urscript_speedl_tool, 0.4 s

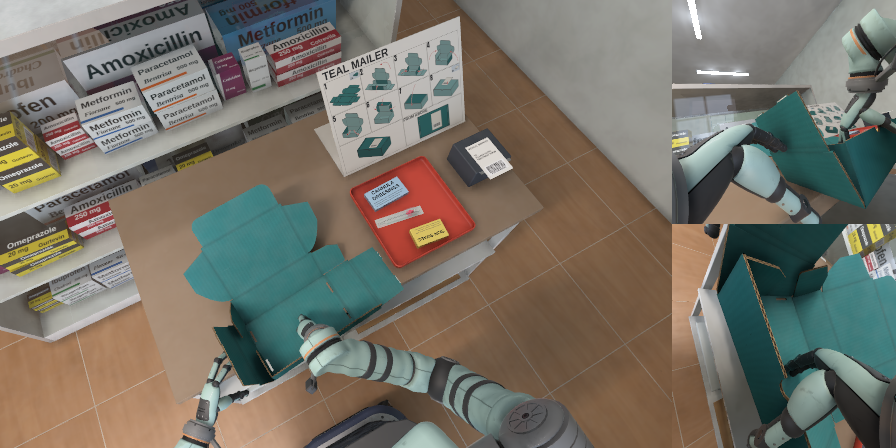R -36 973 165, 36 93 4, -72 25 64, 81, tips 14 -6 103, 18 86 105, 3 90 105. L -212 945 80, 54 58 62, 21 62 -76, 81, tips 13 10 103, 17 -79 106, 4 -90 105. Base. Camera 1719, 0 91 42, 100 0 0

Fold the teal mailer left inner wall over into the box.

speedl(in_tool([0.000, 0.000, 0.000, 0.00, 0.00, 0.00]), a=5) # right
rq_move(42) # right
set_thumb([0.000, 0.000, 0.000]) # right
set_index([0.000, 0.000, 0.000]) # right
set_middle([0.000, 0.000, 0.000]) # right
speedl(in_tool([0.005, -0.041, 0.033, -0.14, 0.09, -0.70]), a=5) # left
rq_move(0) # left
set_thumb([0.000, 0.000, 0.000]) # left
set_index([0.000, 0.000, 0.000]) # left
set_middle([0.000, 0.000, 0.000]) # left
set_base([0.000, 0.000, 0.000])
